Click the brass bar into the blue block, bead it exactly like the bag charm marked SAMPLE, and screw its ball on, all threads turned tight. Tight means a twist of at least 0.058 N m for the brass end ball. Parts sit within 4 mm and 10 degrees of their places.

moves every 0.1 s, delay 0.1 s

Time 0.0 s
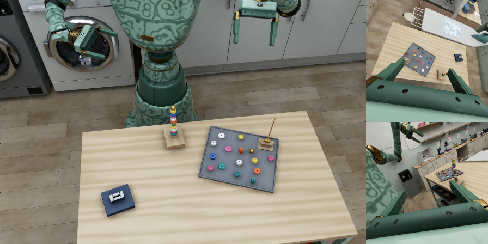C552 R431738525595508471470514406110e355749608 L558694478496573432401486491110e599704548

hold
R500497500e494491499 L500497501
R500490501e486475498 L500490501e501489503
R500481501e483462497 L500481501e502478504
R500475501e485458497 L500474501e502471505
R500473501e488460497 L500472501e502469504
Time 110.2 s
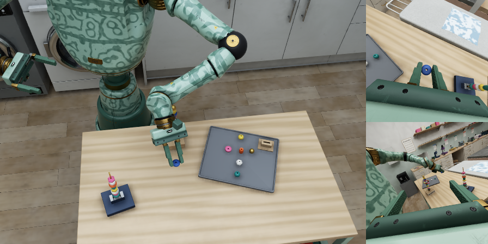C552 R388721467597508476475514404110e299719543 L494760406525572435407500464025e539693475

L448479489500496500500
L447477494500497500500
L448478498500497500500
L447479498500497500500
L448482495500497500500
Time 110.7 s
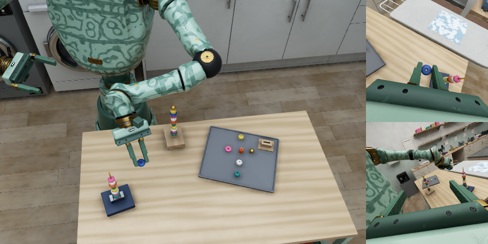C552 R388721467597508476475514404110e299719543 L466749401529572437409500458025e517696458

L454488492500497500500
L463493490499497500500
L474497492
L484498494500499501500
L492499497
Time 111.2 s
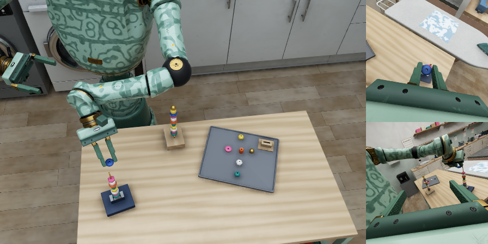C552 R388721467597508476475514404110e299719543 L444744396533572439412501453025e495696451

hold
hold
hold
hold
L504501494
L507502488
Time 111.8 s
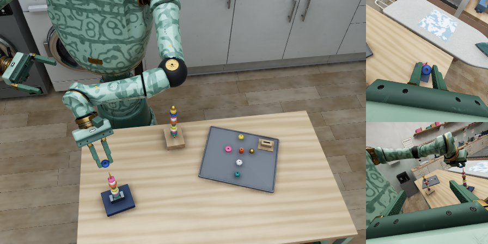C552 R388721467597508476475514404110e299719543 L442743395533572439412500453025e493696450

L508503487
L506504490
L504506494
L501508498
L500512500
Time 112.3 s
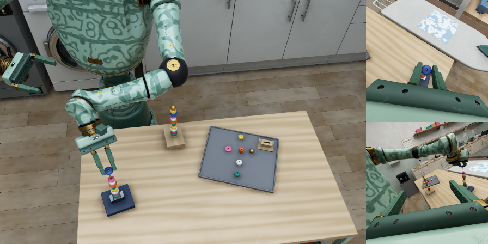C552 R388721467597508476475514404110e299719543 L446746390533572439412500453025e494697450

L500516501
L500518500
L500516500
L500509501
L501503501
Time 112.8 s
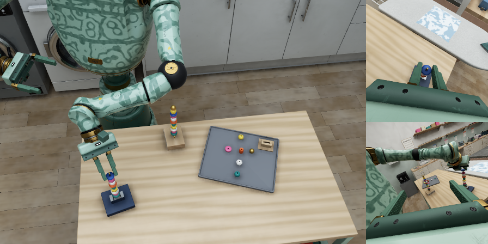C552 R388721467597508476475514404110e299719543 L445754390533572439412500453025e493700451

hold
hold
L500499500500500500516
hold
hold
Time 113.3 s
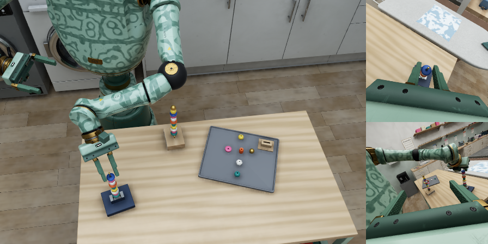C552 R388721467597508476475514404110e299719543 L446754390533572439412500453041e493701451

hold
L499500502
L496498509
L494497517
L501496523
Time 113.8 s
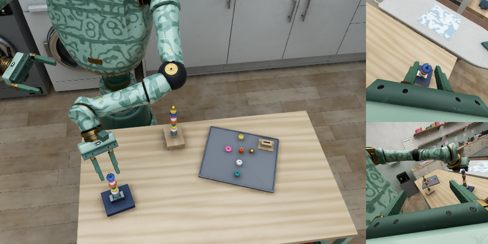C552 R388721467597508476475514404110e299719543 L444754392533572439412500453041e493701452

L514498525
L533501518e533497507
L548505509500500499500e544494511
L555506504e548493515
L557507504500500500497
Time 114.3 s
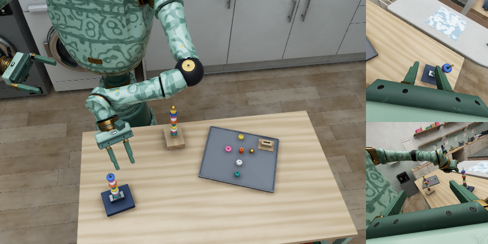C552 R388721467597508476475514404110e299719543 L459754401533572438412500453041e506700455

L556506503500500500497
L556506503
L555506505
L555507507
L554509510
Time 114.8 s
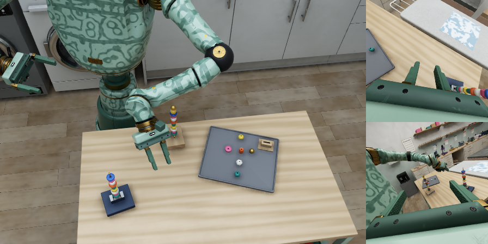C552 R388721467597508476475514404110e299719543 L488758403532572438411500454038e530696467

L553510514
L551511518
L548513522499501500500
L546515526
L544517529
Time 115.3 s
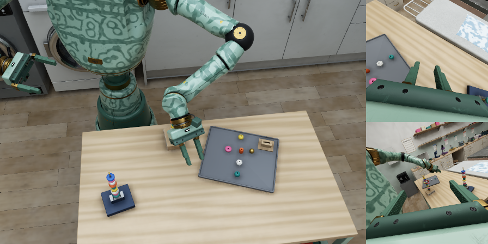C552 R388721467597508476475514404110e299719543 L515764412532572438411500455038e546691484

L541518532
L539519535
L536519538
L535519538
L534519538
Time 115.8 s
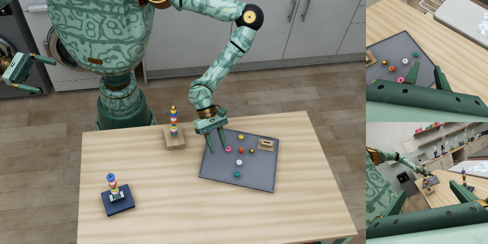C552 R388721467597508476475514404110e299719543 L535774431531572438411500455038e555684499

L535520538500500499497
L534520538
L533518536499501500500
L529516532
L525514527
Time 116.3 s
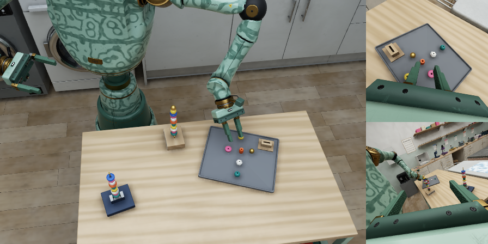C552 R388721467597508476475514404110e299719543 L553784451531572437410500456035e557679506

L517510519
L511506512
L505503506
L502500502
hold
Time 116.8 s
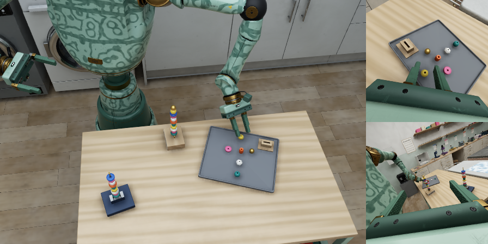C552 R388721467597508476475514404110e299719543 L560788459530572438410500456035e558679507

hold
L500500500
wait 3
L499509501
L498518502
L498520502
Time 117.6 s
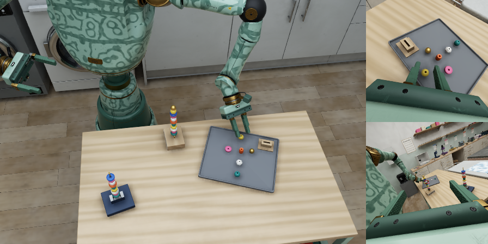C552 R388721467597508476475514404110e299719543 L559791459531572438410500456035e557680507

L499515501
L500508501
hold
hold
L500500500500500500483
